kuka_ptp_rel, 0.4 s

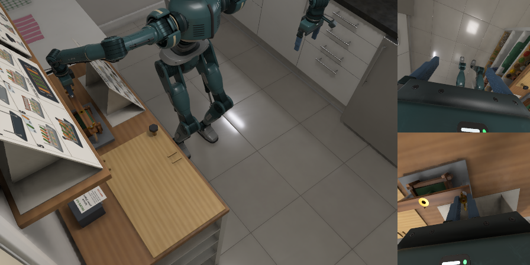R joints 139 61 70 86 65 68 -50, -91 -681 173, 0 0 -100, -99 11 0, 16. L joints 129 26 -119 65 124 -97 32, 540 209 391, 0 0 -100, 0 -100 0, 110. Torso joints 405. Base. Camera 1160 -959 1403, -44 39 -81, 65 76 1

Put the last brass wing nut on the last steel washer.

R: PTP_REL {A1 -0.10, A2 0.05, A3 0.74, A4 0.44, A5 0.08, A6 -0.78, A7 -0.16}
R: GRIP(0.0)
